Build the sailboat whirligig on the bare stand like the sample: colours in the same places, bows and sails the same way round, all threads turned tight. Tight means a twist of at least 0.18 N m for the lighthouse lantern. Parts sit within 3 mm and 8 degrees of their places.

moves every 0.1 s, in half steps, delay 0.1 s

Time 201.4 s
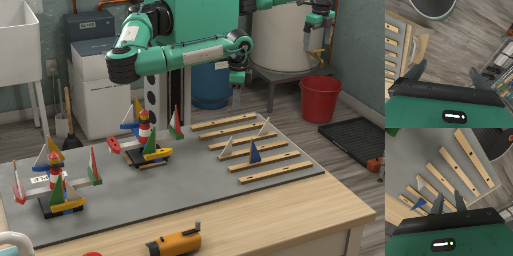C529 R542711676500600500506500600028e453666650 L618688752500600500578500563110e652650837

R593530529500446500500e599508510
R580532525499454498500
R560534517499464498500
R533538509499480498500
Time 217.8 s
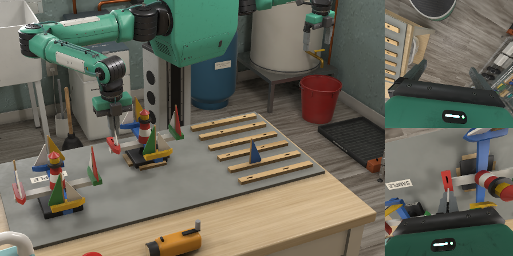C529 R444717633501600500590500543003e373663694 L618688752500600500578500563110e652650837

hold
hold
R501502502
R501508502
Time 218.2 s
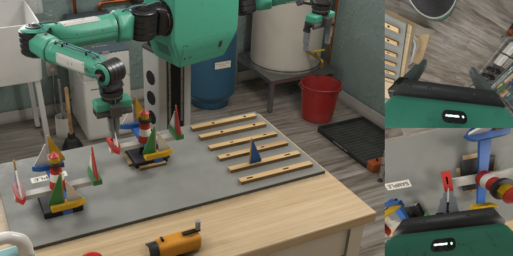C529 R444719633501600500590500543003e373663694 L618688752500600500578500563110e652650837

hold
R499502503498500501513
hold
hold
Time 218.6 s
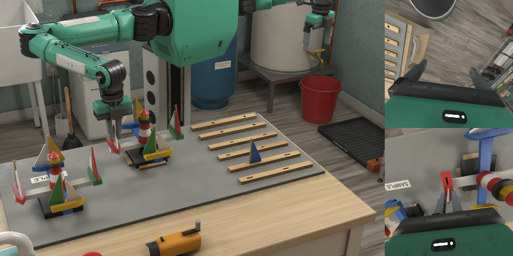C529 R444720633500600499590500543015e373663694 L618688752500600500578500563110e652650837

hold
R501496502
R501480502
R501460502
R500436504
R505424504500502500500
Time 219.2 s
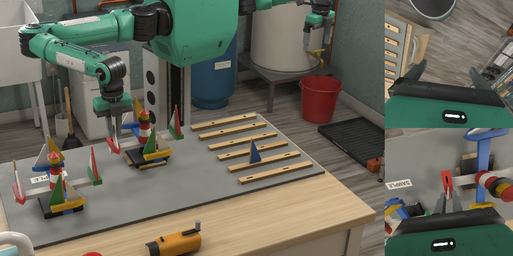C529 R444716633500600499590500543016e373663694 L618688752500600500578500563110e652650837

R520434503502508499500
R540456503500518500512
R570480503500528500500
R591498505500536500500
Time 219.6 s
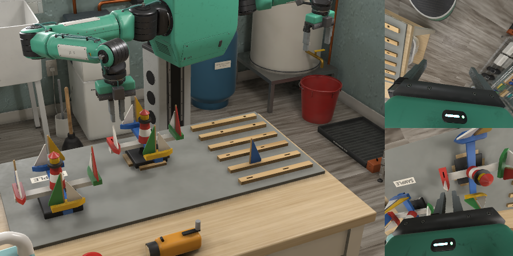C529 R448703633500600499593500536026e376663690 L618688752500600500578500563110e652650837

R603508505500542500500
R604510507500544500500e566502434 Le500500500
R607508508500544500500
R606504506499544498500
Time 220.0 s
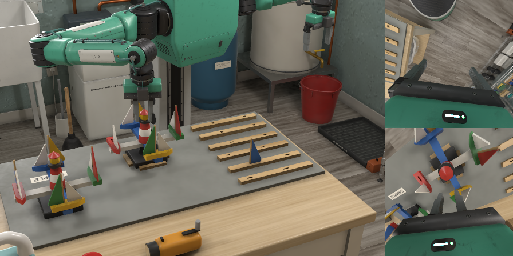C529 R467704633500600500599500511028e388665676 L618688752500600500578500563110e652650837

R606510506499544498500
R606508506499544498500
R606508506500544500500
R606508506500544500500e595500453
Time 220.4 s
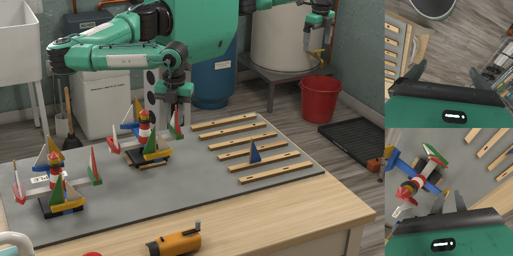C529 R493706634500600499597500474028e405665664 L618688752500600500578500563110e652650837

R606508506499544498500
R606506506499544498500
R604508507500544500500
R606508506500544500500
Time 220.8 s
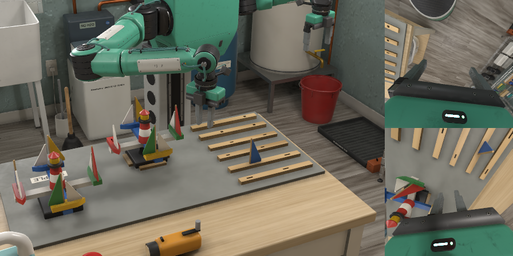C529 R516708635500600500583500444028e426666655 L618688752500600500578500563110e652649837

R606508506499544498500e600500482
R603508505497544499500
R594508505497540499500
R583516505499534498500
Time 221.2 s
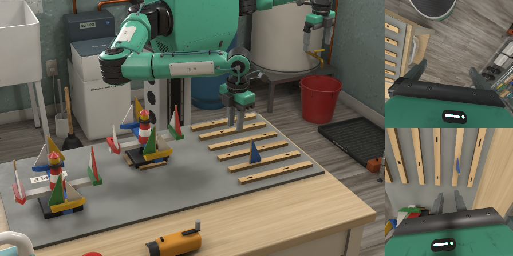C529 R540710636499600500560500420028e448666650 L618688752500600500578500563110e652650837

R557538503499524498500
R529558502499514498500
R507558501
R498546501e507514501
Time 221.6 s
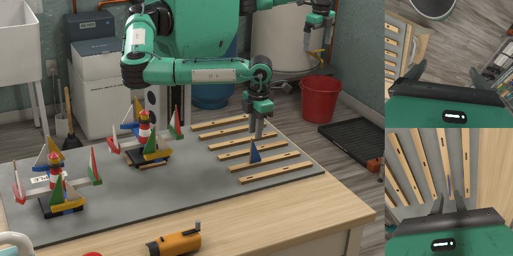C529 R553719636500600500543500410028e461670650 L618688752500600500578500563110e652649838

R496524502e503508501
R498506501500500500500e503504501
hold
hold
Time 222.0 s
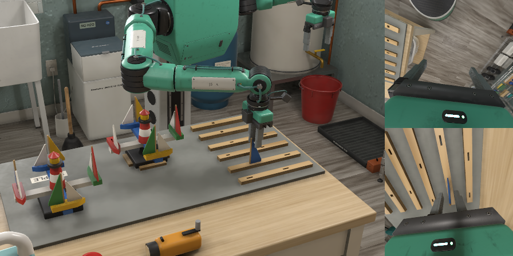C529 R553725636500600500543500410028e461673650 L618688752500600500578500563110e652649838

hold
hold
R496498500
hold
hold
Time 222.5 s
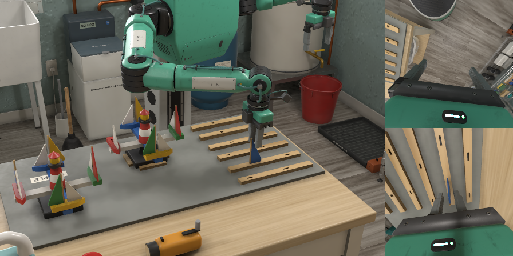C529 R553725636500600500543500410028e461672650 L618688752500600500578500563110e652649838

hold
R498510501
R498524501
R498536501
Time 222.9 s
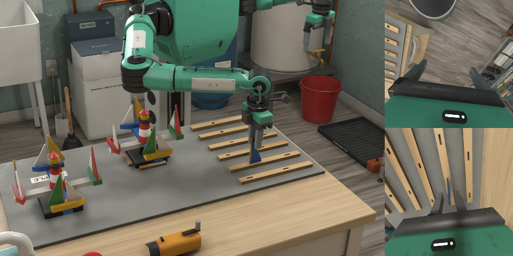C529 R553727636500600500543500410028e461673650 L618688752500600500578500563110e652649838

R498540501
R497536504
R496524502
R498514501
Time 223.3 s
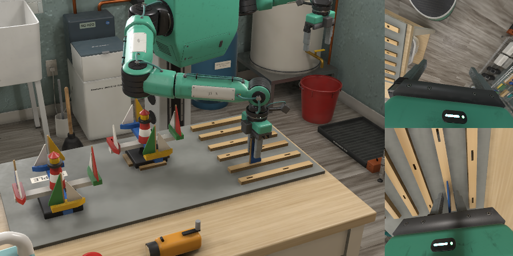C529 R553735636500600500543500410028e461677651 L618688752500600500578500563110e652649838

R498506501499500498472
hold
hold
hold
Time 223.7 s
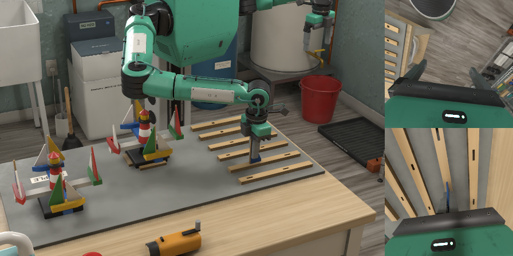C529 R553736636501600500543500410003e460678651 L618688752500600500578500563110e652649838

R498494501
R498480501
R496462502
R488444502500496500500
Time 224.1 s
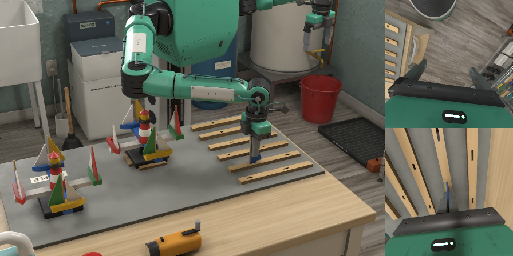C529 R553734636501600500543499410003e460677651 L618688752500600500578500563110e652649838

R474434503500490500500e482468496
R447438504500478500500
R419448506503468501500
R403454506503464501500
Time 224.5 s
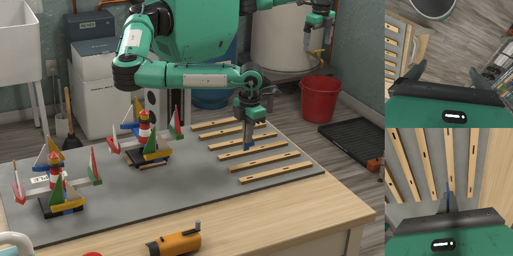C529 R545721636501600499553499415003e454671650 L618688752500600500578500563110e652650838

R400456505500462500500
R401456506500460500500
R402456508501460502500
R401458506501462502500e417482523
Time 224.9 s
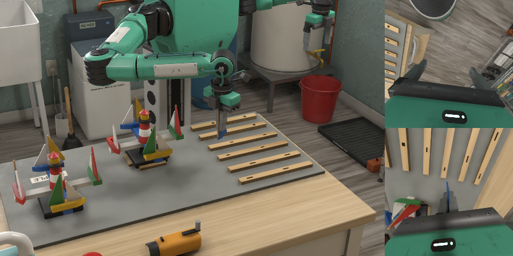C529 R523712638501600500575499434003e434668653 L618688752500600500578500563110e652650838

R401456506500462500500e417482527
R401454506500460500500e418484534
R401456506501460502500
R403456506501462502500
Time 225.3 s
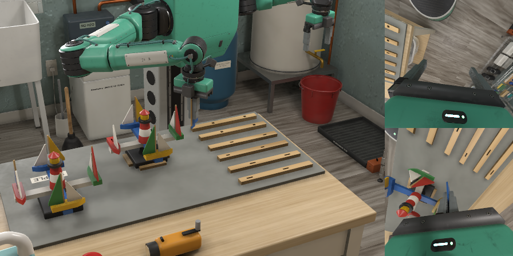C529 R502702639501600499591499459003e414664659 L618688752500600500578500563110e652649838

R404456507501462502500
R401456506500462500500
R401458506500462500500
R399468507501460502500
